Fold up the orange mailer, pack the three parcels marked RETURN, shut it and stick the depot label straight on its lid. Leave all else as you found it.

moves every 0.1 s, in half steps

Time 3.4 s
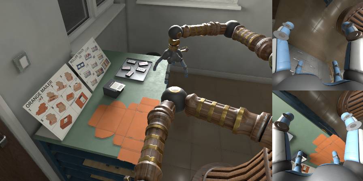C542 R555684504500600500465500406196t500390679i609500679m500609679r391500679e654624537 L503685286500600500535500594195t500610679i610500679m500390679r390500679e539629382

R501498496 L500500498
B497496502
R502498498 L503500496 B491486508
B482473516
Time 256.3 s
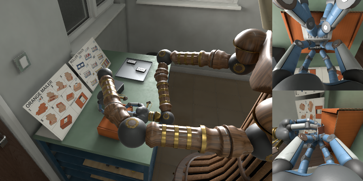C542 R475710438406515531487570429001t500490677i511500679m500511679r490501678e546660511 L457714444499600500545500411029t500525679i524500679m500476678r476501678e497635348

R502498502t500504498i495501497m500495497r506500497 L502506498m499498500r498499500
R502496500t500499500i501500500m500501500r499500500 Lm499498501
R504492501t500499500i501500500m500501500 Lt500500501r498498501
R506490501t500498500i502499500m500501500r498500500 Lm500498502
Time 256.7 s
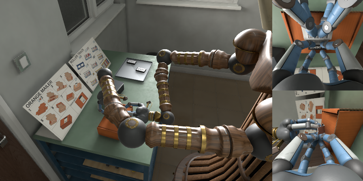C542 R475710438406514531487570430005t500489678i512501679m501513679r488501678e546659511 L457714444500600500545500411029t500525678i524500678m500476678r476501678e497636348

R508490499t500498499i503499499m500502499r498500499 Li500499500m500498501
R511490496t500494500i508499500m500506500r495500500 Lt500497498i495500497m500505498r504499498
R515490494t500489500i512498499m499510499r490500500 Lt500494497i492500496m500508496r508499496
R519490493t500488501i509498500m498509499 Lt500496498i494500498m500505498r506500498
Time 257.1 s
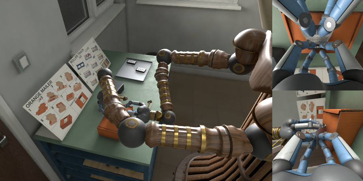C542 R477708438406514531487570430019t500482677i519501679m502520680r483500678e546659512 L457715444500600500545500411022t500522677i520500676m500480676r479500677e497636348

R524488490t500493501m497506498r494500501 Li497500499
R532490493i503500501m499504500r496500501 Li499500500
R544490516498500498500m500501501e511492518 Lt500501501i500500501m500499501r500501500
R554492544499500496500 Lt500502501i502500501m500498501r499501500
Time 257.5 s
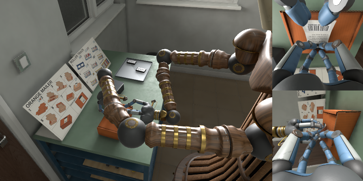C542 R484706438406515531488570429031t500475678i525500679m500526679r476500679e547659513 L457715444500600500545500411019t500520676i518500676m500482676r480499676e497636348

R549494569499500494500 Lt500503501m500497501r498501501
R534496589497502491500t500497500i503500500m500503500r496500500 Lt500503502i503500502m500496502r497501502
R516496596497502491500t500493501i508500500m500507500r492500500e564452590 Lt500503502
R506496598497500493500t500493500i507500500e569442585 Lt500503502i503500502
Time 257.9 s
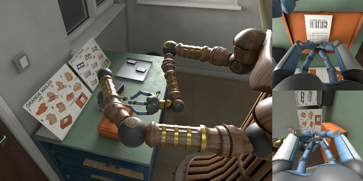C542 R491705456407521531492569428036t500472679i527500679m500527679r473500679e558651530 L457715444500600500545500410022t500521677i519500677m500480677r479500677e497635348

R494494596497500493500 Li504500501m500497501
R486494597499500494500
R484494597499500494500 Lm500497501
R485494589499500494500e568440552 Lr497500501
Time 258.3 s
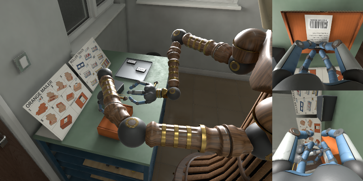C542 R489705475408525530494568427045t500468678i532500679m500532679r468500679e575638546 L457715444500600500545500410023t500522677i521500677m500479677r479500677e497635348

R491494553499500496500e538458527
R497496516 Li502500501
hold
hold
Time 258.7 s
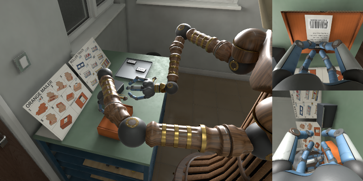C542 R488704485409527530496568427045t500468678i532500679m500532679r468500679e580633549 L457715444500600500545500411024t500522678i522500678m500478677r478500677e497635348

hold
hold
R501498496
R501498494
hold
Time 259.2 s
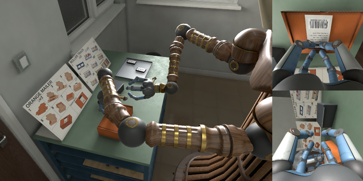C542 R488704485409528530496568427045t500468678i532500679m500532679r468500679e580633549 L457715444500600500545500411024t500522678i522500678m500478677r478500677e497635348

hold
hold
L503490496
L509478493
L533476487t500502501i502500501m500498501r498500501
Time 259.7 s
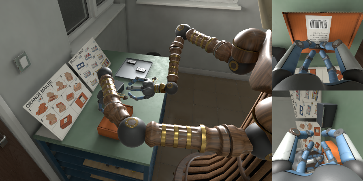C542 R487704485409528530496568427045t500468678i532500679m500532679r468500679e580633549 L457713444500600499545500411027t500524679i523500678m500477678r477500678e497635347

L559486477t500501500e496490465
R503498496 L574494472
L573498474
L552508482
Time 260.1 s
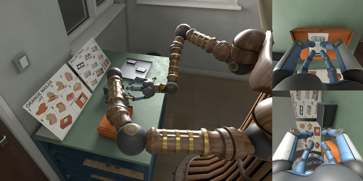C542 R488704484409527530496568427045t500468678i532500679m500532679r468500679e580633549 L470711439499600500545500411029t500525679i524500679m500476678r476500679e496633337

L528518491
L511520496
L500516498
L492508501
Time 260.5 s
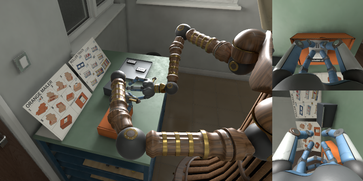C542 R488704485409528530496568427045t500468678i532500679m500532679r468500679e580633549 L475715438500600500545500411029t500525679i524500679m500476678r476500678e496635336

L488504502e500498512
L490504500e500500510
L494502499i501499500
Lm499497502r497499502
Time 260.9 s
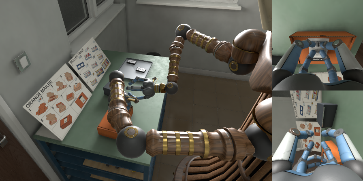C542 R488704485409527530496568427045t500468678i532500679m500532679r468500679e580633549 L473715439500600500545500411028t500525679i524501679m501477678r477500678e496635337

hold
L498502498m499496502
L490504498m499496502r496499502
L482504501
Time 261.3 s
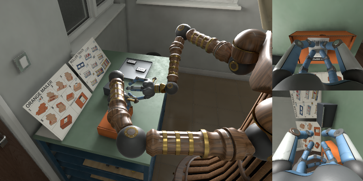C542 R488704484409527530496568427045t500468678i532500679m500532679r468500679e580633549 L472715439500600500545500410028t500525679i525500679m501477678r477500678e496635338

L479504505m498495502r495499502
L479506505m498494503r494499503
L479506505r494498503
L477506504r493498503
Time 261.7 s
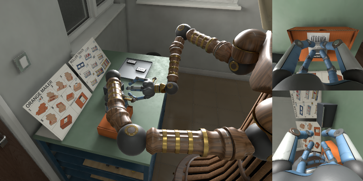C542 R488704484409527530496568427045t500468678i532500679m500532679r468500679e580633549 L468715440500600500545500411028t500525679i525500679m501477678r478501678e497636340

L477506504m498493503
L477506504i500500501m498492504r492498504
L477506504e503502521
L479506505m498492504r491498504e501500520
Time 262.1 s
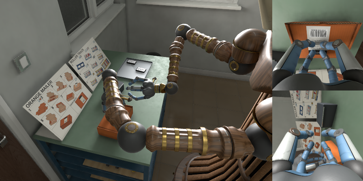C542 R488704484409528530496568427045t500468678i532500679m500532679r468500679e580633549 L463714442500600500545500410029t500525679i525500679m500477678r477500678e497636343

L486508502m498492503
Lr492497503
Li500500499
Lr492497503
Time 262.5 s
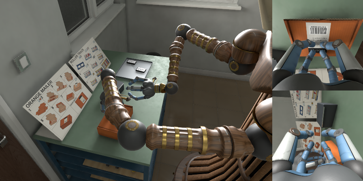C542 R488704484409527530496568427045t500468678i532500679m500532679r468500679e580633549 L461714442500600500545500411029t500525679i525500678m500476678r476500678e497635344

Lm498492503
hold
R502496500t500497501i503500500m500503500r497500500 L498504498t500503500i503500500m497488503r488497503
R508486512499500494500t500492501i509500500m500509500r491500500 L501480496t500509500i509500500m497482503r481497503
R514474523496500489500t500487500i514500500m500514500r486500500 L502454490t500503500i503500500m498487503r487498503
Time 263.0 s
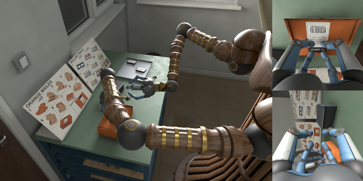C542 R488703487410531530498567426055t500462679i537500679m500537679r463500679e582631550 L461712442500600500545500411047t500530679i529500678m498464681r463497681e497634344

R520466526496500487500t500488500i512500500m500513500r488500500 L505442458507500497500t500506501i507500501m501494500r494501500e497480447
R522464526496500487500i508500500 L507446422515500494500t500509500i509500501m502497498r498502498
R520466524496500487500t500497500 L503452399517500495500t500514500i515500500m502494497r494502497
R518468525496500487500 L502458395517500493500t500511500
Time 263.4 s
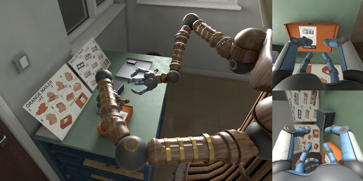C542 R493696493413540529504565424075t500453679i547500679m500547679r454500679e591618554 L461700426502600510545508411063t500541679i540500679m499458679r458499679e497632325

R516468527496500487500 L501458397517500493500i507500500m501496500
R518472527496500487500 L503460397517500493500r498501500e526500385
R511480516 L505460397517500493500e533498390
L503456397517500493500e538506397
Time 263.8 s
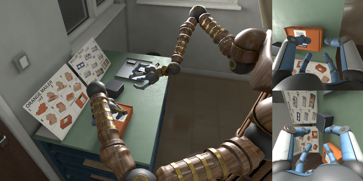C542 R496691497416547528509562422075t500453679i547500679m500547679r453500679e600606555 L462691404507597523545518413070t500545679i544500679m500455679r455500679e503632298

L501458397518500491500e543516402
R500500498500500500500 L502462405515500492500e543522416
L502478441509500495500e526514452
L501492480
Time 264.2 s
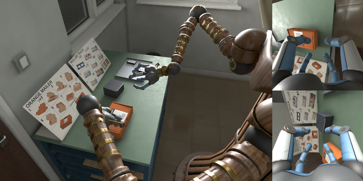C542 R496691497416547528509562422075t500453679i547500679m500547679r453500679e600606555 L462685388510594533546525415070t500545679i544500679m500455679r455500679e512635279

hold
hold
R502498500 L502500500500500500500
hold
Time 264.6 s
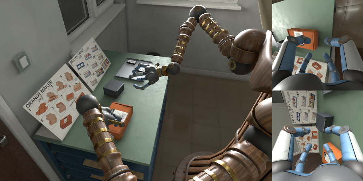C542 R495691497416547528509562422075t500453679i547500679m500547679r453500679e600606555 L462685388511594532546524415070t500545679i544500679m500455679r455500679e512635280

hold
R504498501
hold
hold
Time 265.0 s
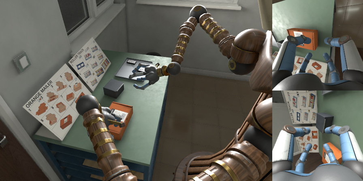C542 R496691497416547528509562422075t500453679i547500679m500547679r453500679e601606555 L462685388511594532546524415070t500545679i544500679m500455679r455500679e512635279

hold
hold
hold
hold
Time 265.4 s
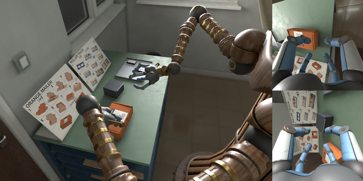C542 R496691497416547528509562422075t500453679i547500679m500547679r453500679e601606555 L462685388511594532546524415070t500545679i544500679m500455679r455500679e512635280

hold
hold
hold
hold
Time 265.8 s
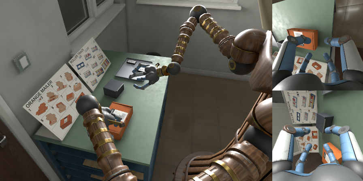C542 R496691497416547528509562422075t500453679i547500679m500547679r453500679e601606555 L462685388511594532546524415070t500545679i544500679m500455679r455500679e512635280

done
